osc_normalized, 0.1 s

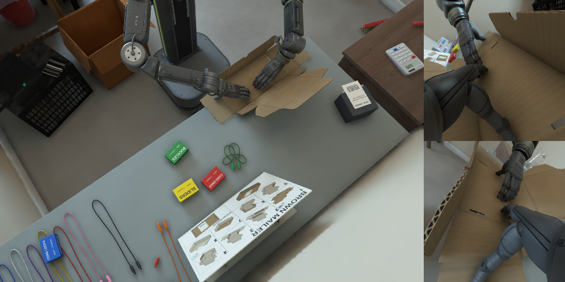R 548 -144 778, 1 1 -100, 42 91 1, 81, tips 13 -31 89, 18 110 89, 4 112 90, -11 111 88, -26 106 69. L 567 40 778, 1 -1 -100, -3 100 -1, 81, tips 13 32 89, 18 -110 90, 4 -112 90, -11 -111 87, -26 -105 69. Base. Camera 981 -598 1939, -26 21 -94, 60 80 1

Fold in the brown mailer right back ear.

[0.002, -0.020, 0.069, 0.000, 0.000, 0.000, -1.00, -0.005, 0.015, 0.014, 0.000, -0.015, 0.015, -0.006, 0.002, 0.006, 0.000, -0.015, 0.012, 0.003, -0.013, 0.016, 0.000, 0.000, 0.000, 0.000, 0.000, 0.000, -1.00, 0.000, 0.000, 0.000, 0.000, 0.000, 0.000, 0.000, 0.000, 0.000, 0.000, 0.000, 0.000, 0.000, 0.000, 0.000, 0.000, 0.000, 0.000]
